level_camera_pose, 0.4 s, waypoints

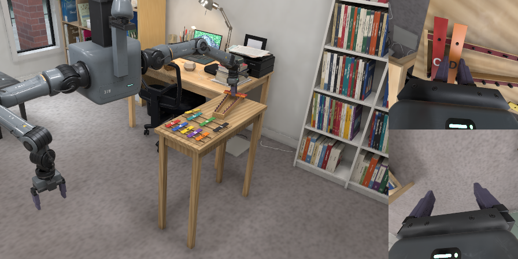R -519 954 1070, 0 100 0, 71 0 70, 94. L 335 953 2242, 15 99 -1, -40 5 -91, 24. Base. Camera 1808, 3 49 87, 100 -6 0
R370738518500600500571500570094 L584738811515599499460505409024 B500500500

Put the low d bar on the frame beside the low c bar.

L584739811515599499460505409039
